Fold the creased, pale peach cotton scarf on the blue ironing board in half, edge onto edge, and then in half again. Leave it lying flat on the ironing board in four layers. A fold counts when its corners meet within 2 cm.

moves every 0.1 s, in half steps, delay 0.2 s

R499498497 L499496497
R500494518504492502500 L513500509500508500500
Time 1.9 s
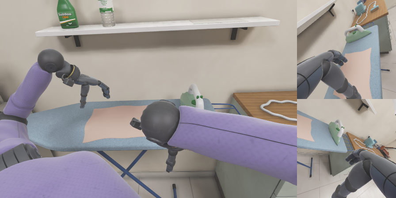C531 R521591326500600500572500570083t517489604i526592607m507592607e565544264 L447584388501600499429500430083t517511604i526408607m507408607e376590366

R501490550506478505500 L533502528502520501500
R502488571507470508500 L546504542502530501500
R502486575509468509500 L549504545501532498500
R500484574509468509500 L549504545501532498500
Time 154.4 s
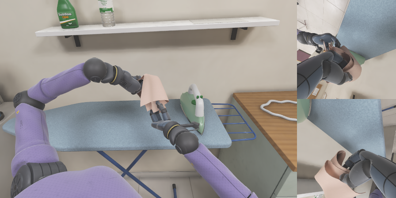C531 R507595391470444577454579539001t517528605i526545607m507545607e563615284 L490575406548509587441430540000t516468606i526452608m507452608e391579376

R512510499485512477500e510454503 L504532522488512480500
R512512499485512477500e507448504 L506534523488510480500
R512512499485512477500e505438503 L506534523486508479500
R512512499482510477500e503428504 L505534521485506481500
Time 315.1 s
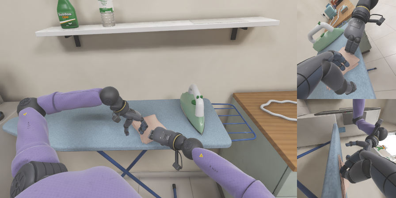C531 R505632386486564576413456521000t517537605i526542606m507542606e564603285 L481626386488599494409486461044t516490606i526430606m507430606e391585377

hold
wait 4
L500498500
hold
hold
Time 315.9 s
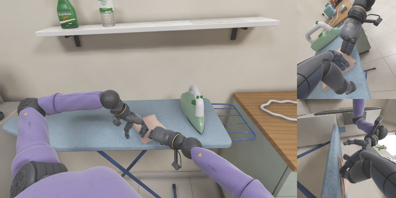C531 R505632387486564576413456521000t517537605i526542606m507542606e564603285 L481627385488599494409486461044t516490606i526430606m507430606e391585377

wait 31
L496506498
L496516498
L496522500
L496518500
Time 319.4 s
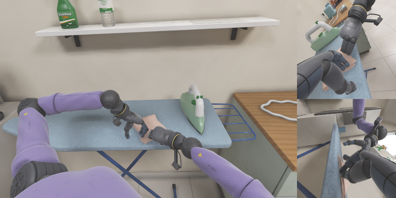C531 R505632387486564576413456521000t517537605i526542606m507542606e564603285 L481629386488599494409486461044t516490606i526430606m507430606e390586377

L496510498502500501500
hold
L498506495m500499501
L502506492i500499501
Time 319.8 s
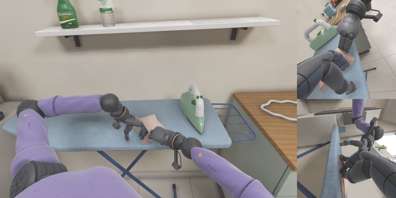C531 R505632387486564576413456521000t517537605i526542606m507542606e564603285 L481631386489599495409488461044t516490606i526431606m507431606e389587377

L504506488
L506506485i500498501m500498501
L506508483i500497501m500497501
L504508484
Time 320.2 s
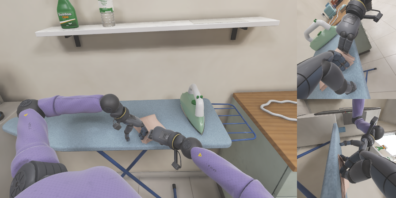C531 R505632387486564576413456521000t517537605i526542606m507542606e564603285 L481631385489599495409488461043t516490606i526432606m507432606e390586377

R496502498 L502508488
Li500496501m500496501
hold
hold
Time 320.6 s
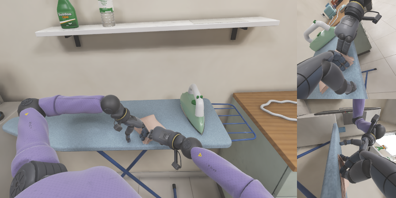C531 R505632387486564576413456521000t517537605i526542606m507542606e564603285 L482631384489599496409488461043t516490606i526432606m507432606e391586378

Li500496501m500496501
Li500495501m500495501
hold
hold
Li500495501
Lm500495501
Li500494501
Lm500494501
hold
hold
hold
hold
Li500494500m500494500
hold
hold
hold
Lm500495501
Li500495501
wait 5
Li500495502
Lm500496502
hold
Li500495501
Li500495501
hold
hold
Li500495500m500495500
R499494497 L500500496
R502480496 L501484498
R511470501 L509474509
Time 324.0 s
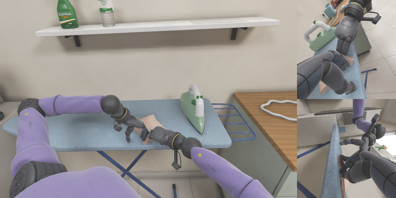C531 R505632387486564576413456521000t517537605i526542606m507542606e564603285 L482631384489599495409488461045t516490606i526429607m507429607e391586378

R524470510 L521472524i500501500m500501500
R532476521 L521488524i500503500m500504500
R531486527 L511506513i500504499
R526492532 L502516501m500503499
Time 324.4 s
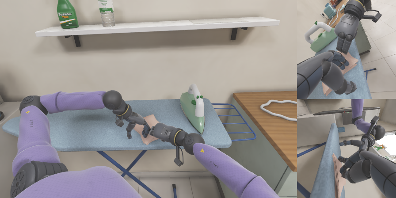C531 R508627389486564576413456521000t517537605i526542606m507542606e564601286 L485627388488599495409487461048t516490606i526426607m507426607e395582379

R525498535t501504499i500498498m500500499 L499514497
R524504533t501500500i500501500m500502500 L499510497i500501500m500501500
R519514524t500499500i500501500
R511520513t500500499i500500499
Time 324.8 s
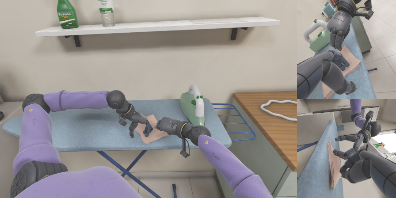C531 R514627396486564575413456521000t517537605i526543607m507543607e556604290 L486630389488599495409487461045t516490606i526430606m507430606e395582379

R504522505t500501499i500499499
R501516498
hold
R502498492i500496499m500497500 Li500499500m500499500
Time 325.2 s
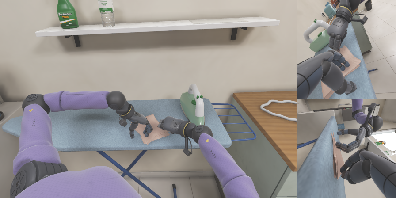C531 R517631400486564575413456521000t517536605i526544606m507544606e552607291 L486630389488599495409487461044t516490606i526431606m507431606e395582379

R504498488t501506498i500493498m500496499
R504498484t501510496i500491496m500494498
R504498484t501511496i500490495
R505498482i500491495
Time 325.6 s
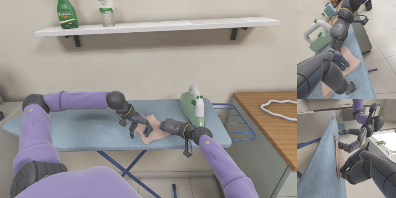C531 R517632398486564576413456521000t517537604i526543607m507543607e555608290 L486630389488599495409487461044t516490606i526430606m507430606e395582379

R505500482 Li500499501m500499501
R505500487
R500500491
hold
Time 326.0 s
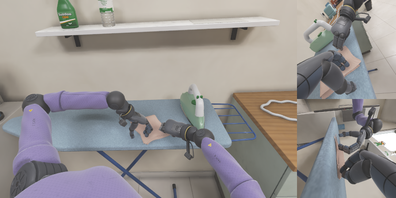C531 R518632396486564576413456521000t517537604i526542607m507542607e559608288 L486630389488599495409487461044t516490606i526430606m507430606e395582379

R500498496
hold
hold
Li500499500m500499500
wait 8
Li500498500m500498500
hold
hold
hold
hold
hold
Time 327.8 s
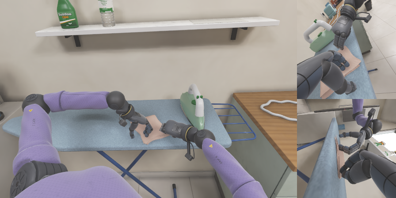C531 R518632395486564576413456521000t517537604i526542607m507542607e559608288 L486630389488599495409487461044t516490606i526430607m507430607e395582379

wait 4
Li500499501m500499501
hold
hold
hold
L499502497
hold
hold
hold
Li500498500m500498500
hold
hold
R500492496
R500482496
R501470494
R504462488m500495498 L499500497
R509458478e527468487 L501492498
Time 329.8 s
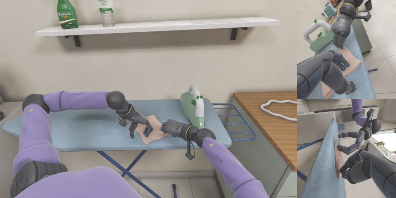C531 R518629395486564576413456521000t517537604i526542606m507542606e560606288 L486630389488599495409487461044t516490606i526430607m507430607e395582379

R513460466 L501478498
R509460448t501505499i500497498m500499499 L495450504
R499462436t499500500i500501499m500501500 L485430515i500501500m500501500
R492472437t500500499m500502500 L467438533
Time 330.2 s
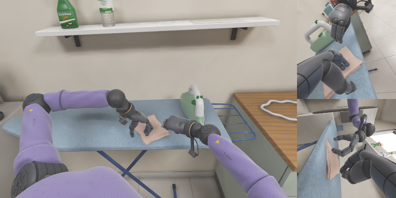C531 R520620387486564576413456521000t517537605i526543607m507543607e568598282 L485624390488599495409487461046t516490606i526429607m507429607e395581379

R489484447 L453456552
R491492469t500501499 L446466562
Ri500498499 L445468559
L455472549500500500500
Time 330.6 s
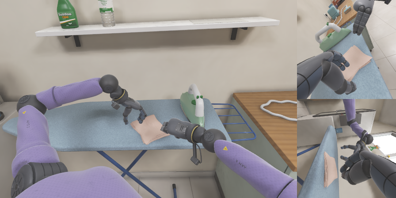C531 R518617378486564576413456521000t517536604i526544606m507544606e576591276 L477615400488599495409487461045t516490606i526430607m507430607e390583377

L467480533
L483488516
L495494502
hold
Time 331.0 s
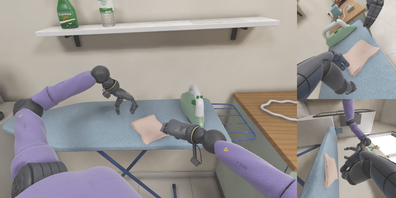C531 R519617378486564576413456521000t517536604i526544606m507544606e576591276 L470612408488599495409487461045t516490606i526430607m507430607e388585375

hold
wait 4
R499480479t500495502i500505502m500507502 L487482511501500498500t500512500i500488500m500488500
R500464462t499471504i500532503m500533503 L474466525503498495500t501521499i500478500m500479500
R500456453t498444494i500560492m500561492 L468458531504498493500
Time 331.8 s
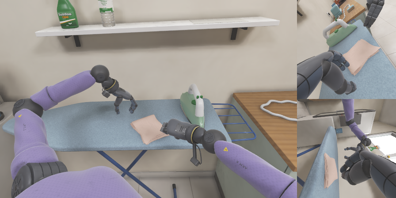C531 R518617378486564576413456521000t517536604i526544606m507544606e576590275 L470611408488599495409487461045t516490606i526430607m507430607e388585375

R500456453t499441486i500561484m500561484 L468458531504498493500m500488499
R501456455t500458483i500540483 L469458534504498493500t500504499
R499458454t502479487 L467458533504498493500
R499458454 L467460533504498493500
